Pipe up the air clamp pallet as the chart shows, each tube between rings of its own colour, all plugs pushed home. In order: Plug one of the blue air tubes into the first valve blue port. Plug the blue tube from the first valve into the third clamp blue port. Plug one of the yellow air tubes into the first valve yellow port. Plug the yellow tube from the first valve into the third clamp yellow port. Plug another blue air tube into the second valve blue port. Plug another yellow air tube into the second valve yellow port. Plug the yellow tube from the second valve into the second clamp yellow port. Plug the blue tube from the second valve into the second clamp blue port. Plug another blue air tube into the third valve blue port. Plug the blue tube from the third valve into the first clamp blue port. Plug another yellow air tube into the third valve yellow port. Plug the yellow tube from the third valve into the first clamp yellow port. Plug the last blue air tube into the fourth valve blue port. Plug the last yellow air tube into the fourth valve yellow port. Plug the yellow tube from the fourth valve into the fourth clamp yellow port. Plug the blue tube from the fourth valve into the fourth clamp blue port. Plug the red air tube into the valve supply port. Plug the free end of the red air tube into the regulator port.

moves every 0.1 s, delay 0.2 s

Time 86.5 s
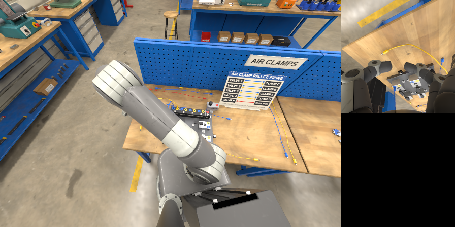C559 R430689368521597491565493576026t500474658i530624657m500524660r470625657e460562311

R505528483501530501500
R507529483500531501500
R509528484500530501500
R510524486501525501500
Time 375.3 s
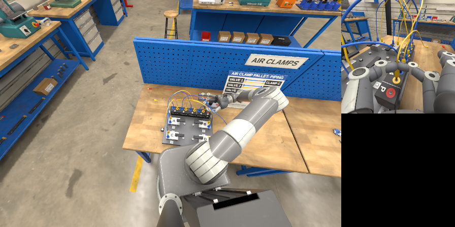C559 R561689381405521478477501597000t500487659i530601673m500506662r470601673e604604332

R497505500i500496502m500477484r500497501
R498504500r500497501
R499504500i500497501r500497501
R500504499
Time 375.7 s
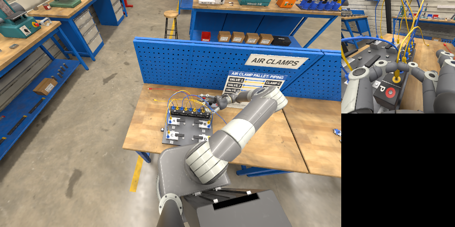C559 R560692381405521478477501597000t500487659i530597675m500506662r470597675e604605333

R501504499
Rt500516489m500474481
R501503500t500517489i500501500m500474480
Rt500517488i500503499m500473479r500502499
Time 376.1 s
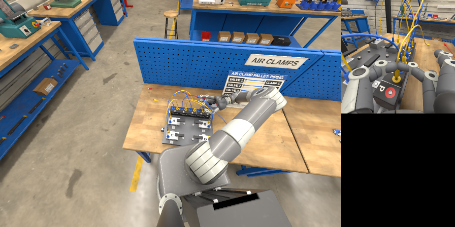C559 R560693381405520478478501597000t500487659i530595676m500506662r470595676e604606333

Ri500504498r500504498
Rt500518488i500505497m500472478r500506497
R502503500502500498500t500518487i500505497m500471477r500506497
R502504500503500496500t500519487i500504498
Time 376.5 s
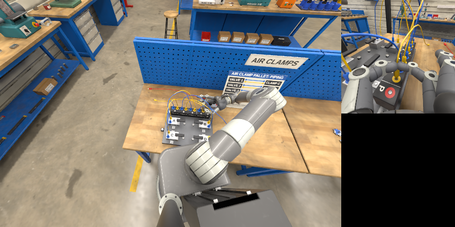C559 R560693381405520478478501597000t500487659i530598675m500506662r470598675e604606333

R502504499503500496500i500503499m500470476
R503504500503499496500t500519486m500470475
R504505500503499495500t500520486m500469475
R503505500503500495500t500519487m500471477
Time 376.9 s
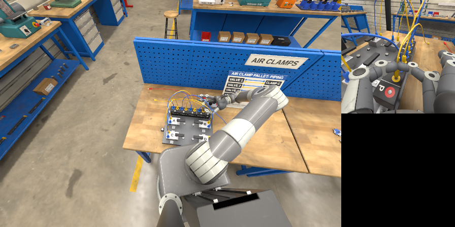C559 R560693381406525479478499597000t500487659i530603672m500506662r470602672e604602333

R503504500503500495500t500517489m500473480r500501499
R503505500504500495500t500514490i500501499m500477483r500503499
R503506500504500495500t500513491i500503498m500478484r500504498
R504506500503500495500t500514491i500504497r500504498
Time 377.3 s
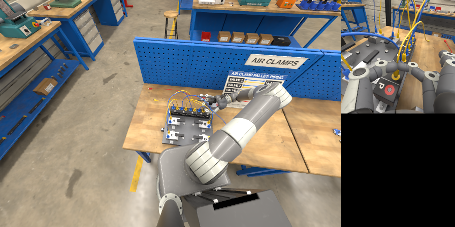C559 R560693381408532480477496597000t500487659i530603672m500506662r470603672e603598332

R504507500503500495500m500477483
R504508500504499495500t500515490m500476483
R504508499504499495500m500475482
R504508499503500495500t500516489m500475481
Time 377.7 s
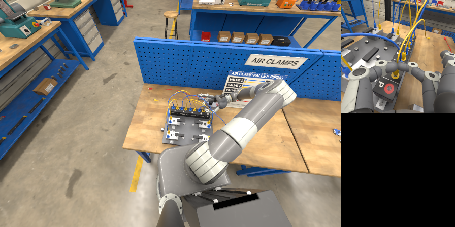C559 R561693382410539482477493597000t500487659i530607670m500506662r470607670e602593331

R504508500503500495500m500474481
R504509500504500496500i500499501m500474480
R504513500503499497500t500517489m500473480r500499500
R504516499501499498500t500517488m500473479r500499501
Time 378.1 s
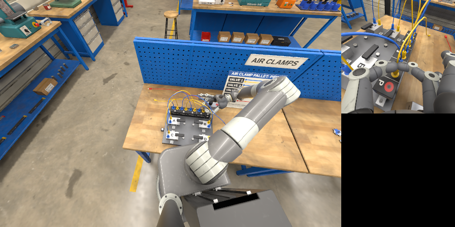C559 R561693382412545483477490597000t500487659i530607669m500506662r470607670e602589330

Ri500498501m500472478r500499501
R502512500t500518488r500499501
Rm500471478r500498501
Rt500519487i500499501m500470477
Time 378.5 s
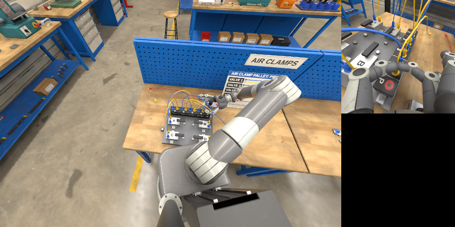C559 R561695382413546484476489597000t500488659i530606671m500506662r470606671e602589331

Rt500518487m500471477
R502508500t500511491i500504498m500480484r500505497
R502504500t500498497i500513491m500501495r500514491
R502501500t500488500i500516489m500515498r500516489
R502498500t500486501i500515488m500518499r500513489
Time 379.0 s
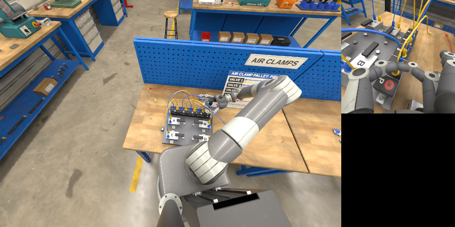C559 R561694381413547483476490596000t500487658i530609669m500507661r470610668e601588330

R501497500t500485502m500517501r500508493
R501498500t500492500m500508501
R507498501t500498500i500505496m500502501
R517498504t500501500i500505496
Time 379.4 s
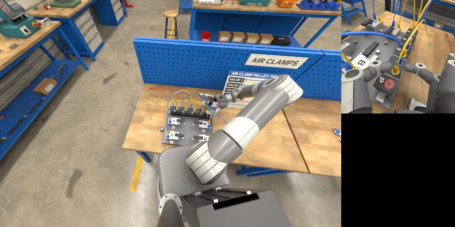C559 R562694381413547484476489596028t500473658i530620662m500524660r470624658e601588330

R530498507m500499500
R538496510i500503497
R535493517503496498500
R523490524507491495500
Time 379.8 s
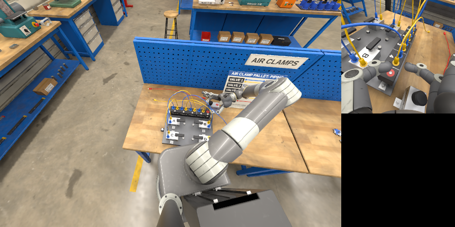C559 R574692384413547484476489596027t500474658i530624658m500524660r470625657e603593329

R494486532512485492500
R467484536516480490500
R451482536517477488500
R447483534517476488500
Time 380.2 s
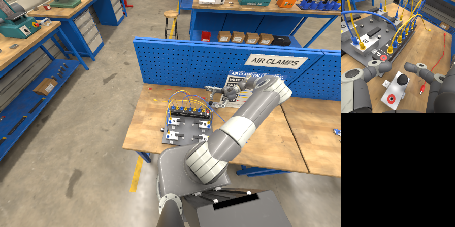C559 R573687397423559475455477586027t500474658i530625657m500524660r470625657e596592337

R446484532517476489500
R445485530517475490500
R443486528517475491500
R441489526517475491500
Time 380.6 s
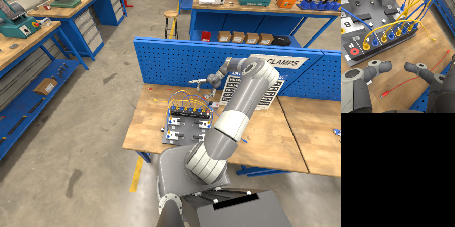C559 R550680411446578468423469555027t500474658i530625657m500524660r470625657e578580346

R440493524516474492500
R440497523514473493500
R440504521513472495500e461504517
R439511519512472496500
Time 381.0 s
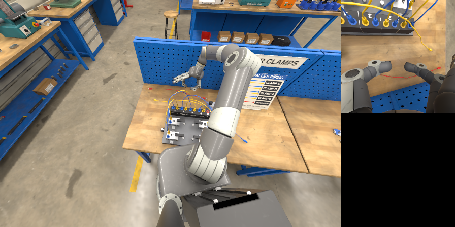C559 R524677422469590471405471512027t500474658i530625657m500524660r470625657e559574353

R441518513511472496500
R441524507510472497500
R443529500509472498500
R446533494509473498500
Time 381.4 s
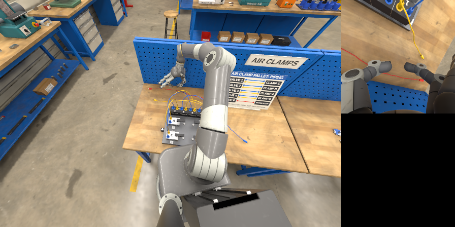C559 R498685428486596476409478465027t500474658i530625657m500524660r470625657e541580360

R448536489510473498500
R450536486510474499500
R456531486509477500500
R464527488507480500500
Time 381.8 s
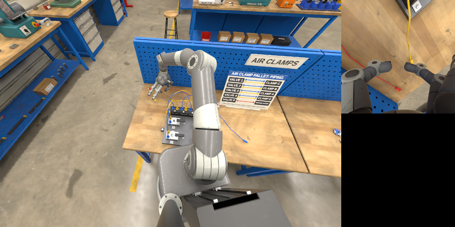C559 R475700424497599486431488429027t500474658i530625657m500524660r470625657e526585363

R474520491505485500500e487509502
R483513494504491500500
R493506497502496500500
hold
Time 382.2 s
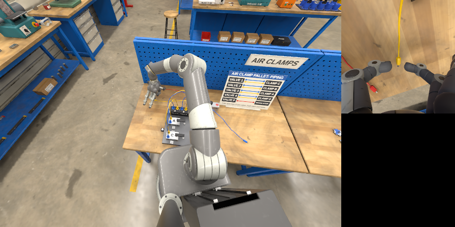C559 R462710420500600494450495414027t500474658i530625657m500524660r470625657e519588363

hold
hold
R500500500
R501503499
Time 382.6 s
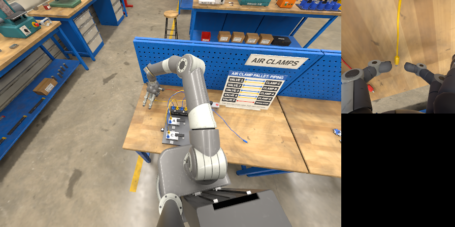C559 R462710420500600494451495413027t500474658i530625657m500524660r470625657e519588363

R504509498500501499500
R506514497499501498500
R507517496499501498500
R506517496
R503514497500500499500
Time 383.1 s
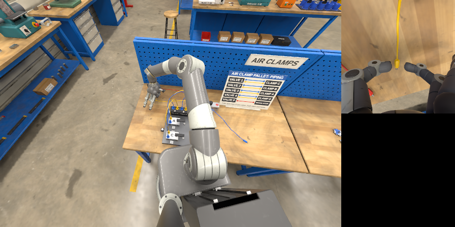C559 R464714419502600493450495414027t500474658i530625657m500524660r470625657e518591364

R501508499
hold
hold
Rt500504500m500496500
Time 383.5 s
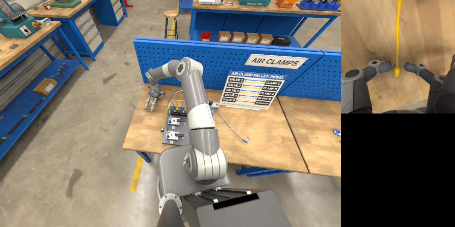C559 R465720418503600493449495414027t500474658i530625657m500524660r470625657e518593364

Rt500505500m500495500
Rm500495500
Rt500504500m500495500
Rt500503500m500495500
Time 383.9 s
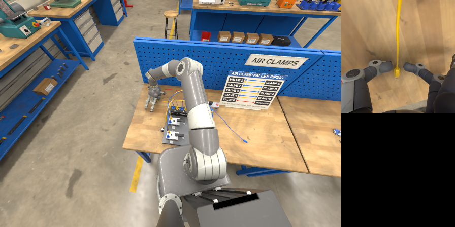C559 R465720418503600493450495414020t500477658i530625657m500520660r470625657e518593364

Rt500503500m500495500
Rt500504500m500495500
Rt500504500m500495500
Rt500504499m500495500
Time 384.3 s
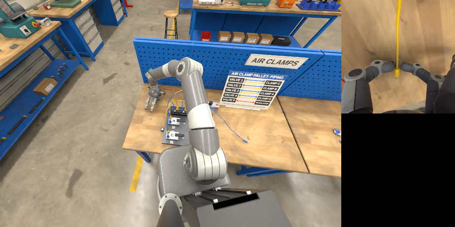C559 R465719418503600493450495414011t500480658i530625657m500515660r470625657e518593364

Rt500505499m500495500
Rm500495500
Rt500504500m500495500
Rt500505500m500494500
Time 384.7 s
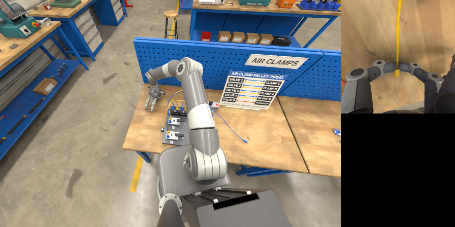C559 R465719418503600493450495414001t500485658i530625657m500509660r470625657e518593364

Rt500505499m500494499
Rt500506496i500499501m500491494r500499501
Rt500516489i500494505m500476482r500494505
Rt500524482i500493506m500465469r500493506
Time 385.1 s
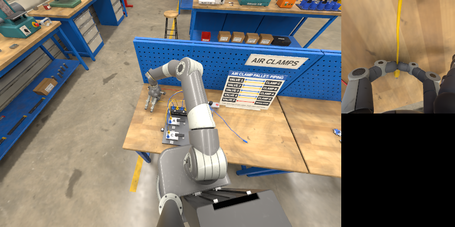C559 R465719418503600493450495414000t500486660i530625657m500507662r470625657e518593364

Rt500524482i500492506m500465469r500492506
Rt500520486i500492506m500469475r500492506
Rt500516489i500492506m500473480r500492506
Rt500513491i500492505m500477484r500492505
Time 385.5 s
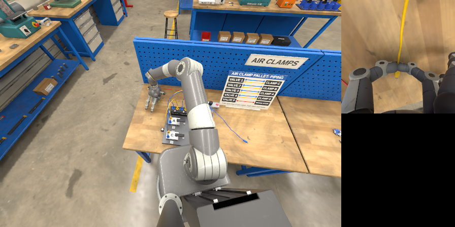C559 R465719418503600493450495414000t500489657i530617663m500505659r470617663e518593364

Rt500512492i500492505m500479486r500492505
R500501500t500513492i500492505r500492505
Ri500492505m500478485r500492505
Rt500514491i500492505m500477484r500492505
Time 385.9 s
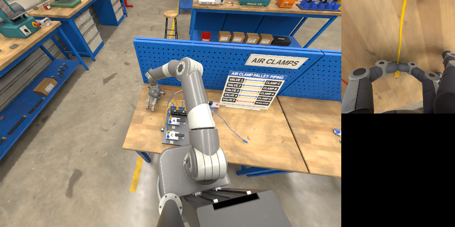C559 R465720418503600493450495414000t500488658i530607670m500505660r470607670e518593364

Ri500492504m500479485r500492504
Rt500512493m500481487r500494503
Rt500514491m500477484
R500500501t500517489i500497501m500474480r500495502
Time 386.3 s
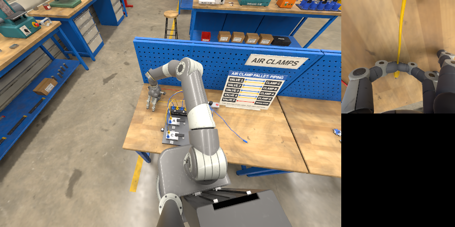C559 R465720418503600493450495414000t500488658i530598675m500505660r470602673e518593364

R500495501t500519487m500471477
R500488500t500521485i500499500m500468473r500495502
R500480499t500518487i500497501m500471477r500494503
R500475499t500515490i500494502m500475482r500492504
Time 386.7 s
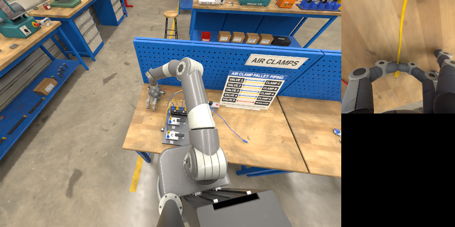C559 R465718418503600492450495414000t500489658i530594676m500505660r470597675e518591364

R500478500t500512493i500496502m500480487r500494503
R500484500t500513492i500499500m500479486r500498500
R500491500i500503499m500478485r500502499
Rt500514491m500478484r500503498
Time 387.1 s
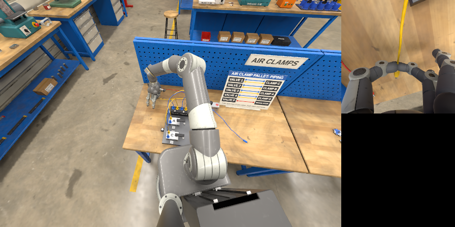C559 R465709418503600493450496414000t500489658i530590678m500505660r470590678e519585362

Ri500503499m500477483r500503499
Rt500515490m500476483r500502499
Rm500475482
R501500500
R507498502499503500500t500516489i500501500m500475481r500501500
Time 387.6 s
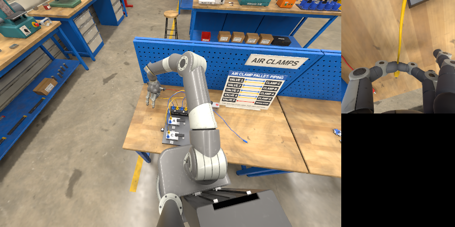C559 R465707418503600493450495414000t500489658i530593677m500505660r470593677e519584362

R515495505497506500500m500474480
R526491509496510500500t500517488m500473479
R536488511495514500500
R547485514493519500500t500518488m500472478
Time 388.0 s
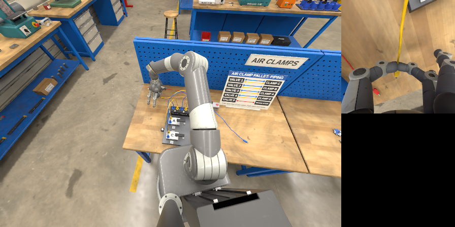C559 R471705420503599489442493419000t500489658i530594677m500505660r470595676e522584362

R555483515492522501500t500518487m500471477
R559482513492523503500t500520485m500468474e537503501
R560482510492524504500t500523483m500466470e541501497
R561481504493525505500t500524482m500464468e543496493
